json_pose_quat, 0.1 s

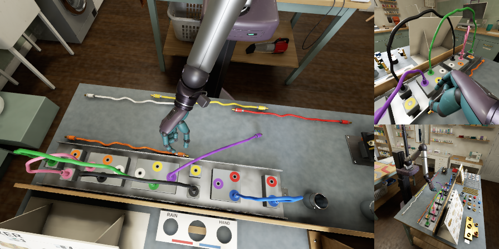R 587 -127 963, 50 31 -81, 52 -85 0, 16, tips 15 25 124, 15 69 125, 6 43 73, -10 40 64, -21 39 58. Base. Camera 748 -84 1506, -41 -5 -91, -12 99 1
{"arm": {"position": [0.587, -0.127, 0.963], "rotation": [0.084, -0.917, -0.256, -0.294], "gripper": 0.016, "thumb": [0.015, 0.025, 0.124], "index": [0.015, 0.069, 0.125], "middle": [0.006, 0.043, 0.073], "ring": [-0.010, 0.040, 0.064], "little": [-0.021, 0.039, 0.058]}, "base": [0.000, 0.000, 0.000]}

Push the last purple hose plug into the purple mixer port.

{"arm": {"position": [0.564, -0.094, 0.972], "rotation": [0.043, -0.954, -0.169, -0.242], "gripper": 0.009, "thumb": [0.016, 0.035, 0.122], "index": [0.016, 0.061, 0.123], "middle": [0.006, 0.044, 0.073], "ring": [-0.010, 0.040, 0.066], "little": [-0.021, 0.039, 0.059]}}
